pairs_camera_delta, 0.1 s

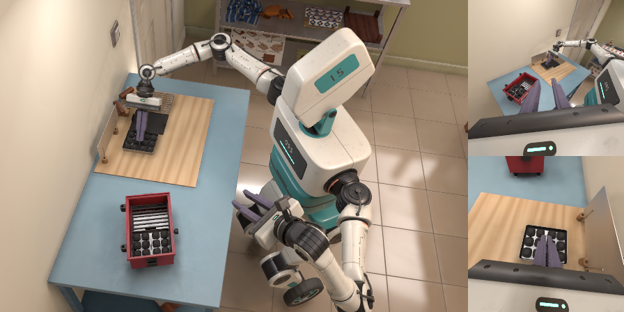R -371 -72 1752, -15 96 23, -99 -16 1, 3. L 22 114 1156, -56 -29 78, 71 -65 27, 30. Base. Camera 1434, 8 -60 -80

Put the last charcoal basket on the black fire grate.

R: position x=+1 y=-7 z=-11 rotation rx=+0.0 ry=+0.0 rz=+0.1 grip=-3 | L: position x=+0 y=+0 z=+0 | base forward=+0 left=+0 turn_left=+0.0
